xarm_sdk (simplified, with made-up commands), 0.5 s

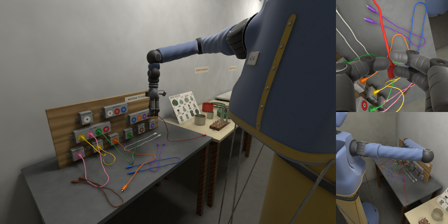R 467 -537 256, 6 15 -99, -19 97 13, 2, tips 0 -15 159, 15 5 160, -15 13 160. Base. Camera 501 461 610, -13 -94 -31, -99 13 0
arm.set_servo_cartesian([467.1, -537.1, 256.4, 172.4, 5.2, -169.7])
arm.set_gripper_position(12)
arm.move_thumb(0.0, -15.3, 158.6)
arm.move_index(15.2, 5.2, 160.0)
arm.move_middle(-15.2, 13.4, 160.3)
base.move(0.0, 0.0, 0.0)

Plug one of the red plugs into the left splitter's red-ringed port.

arm.set_servo_cartesian([563.8, -511.3, 231.6, 170.8, 5.8, -199.3])
arm.set_gripper_position(0)
arm.move_thumb(0.0, -11.8, 156.7)
arm.move_index(15.2, 3.0, 158.8)
arm.move_middle(-15.2, 10.5, 159.1)
